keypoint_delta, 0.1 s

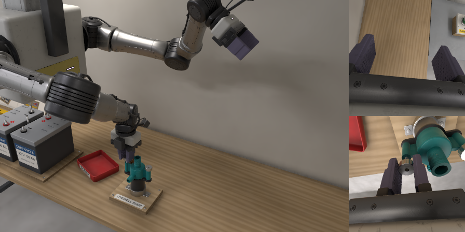R -140 640 854, 0 100 0, 89 0 -45, 22. L 216 215 809, 73 57 -37, -45 0 -90, 94. Base. Camera 808, 2 48 88, 100 -5 0

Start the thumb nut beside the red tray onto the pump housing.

R501502501518500490481500509 L500500500 B500500500
